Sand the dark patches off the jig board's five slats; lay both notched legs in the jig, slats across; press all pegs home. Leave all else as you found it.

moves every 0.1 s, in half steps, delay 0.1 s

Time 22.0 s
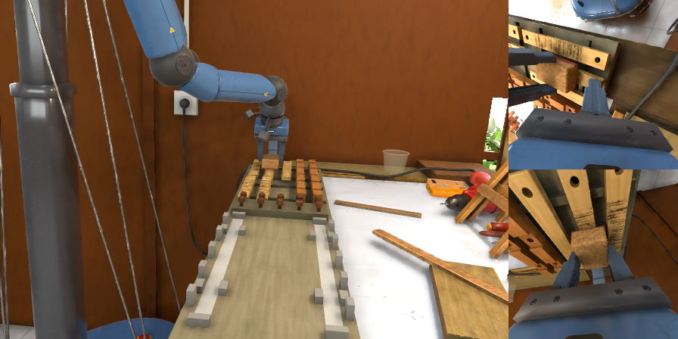C513 R516565577504590543400500509050e456497497 L518569593497589455508545589000e448498592

R493510440
R490510405
R490510413
R498510483
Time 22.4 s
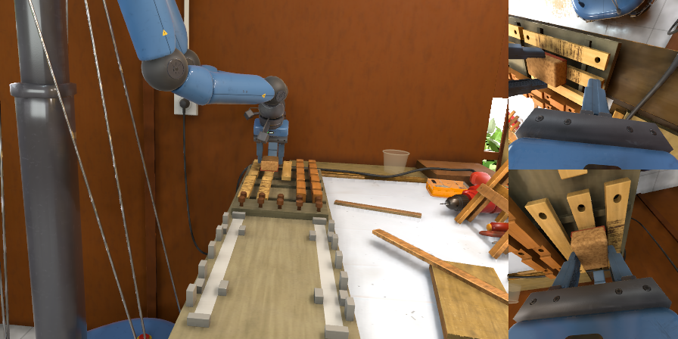C513 R515565566504590543400500509050e453499492 L518569593497589455507546589000e448498592

R505510555
R509510591
R506510582
R500510514
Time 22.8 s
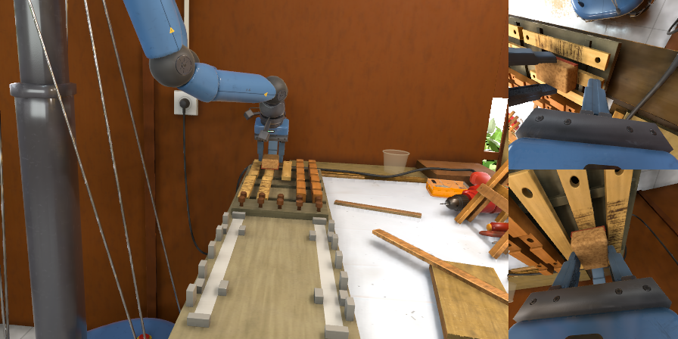C513 R516565577504590543400500509050e456497497 L518569593497589455507545589000e448498592

R495510439
R492510404
R491510415
R498510483
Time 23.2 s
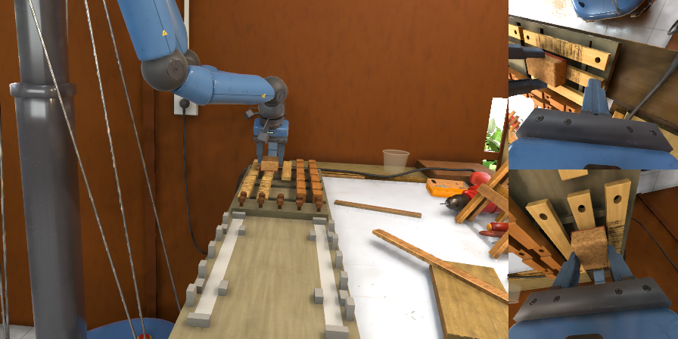C513 R515565566504590543400500509050e453499492 L518569593496589455507546589000e448498592

R504510557
R509510591
R507510584
R500510514
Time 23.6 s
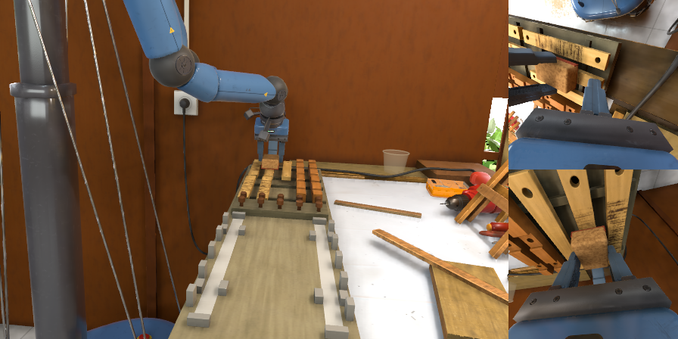C513 R516565577504590543400500509050e456497497 L518569593497589455507545589000e448498592

R492510439
R492510404
R491510415
R499510484
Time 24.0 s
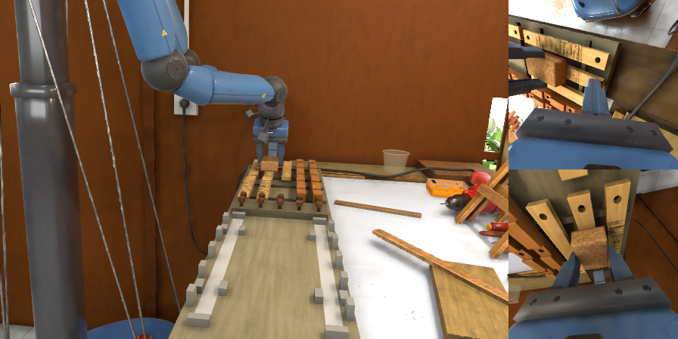C513 R515565566504590543400500509050e453499492 L518569593496589455507546589000e448498592

R505510558
R507510592
R507510584
R501510513
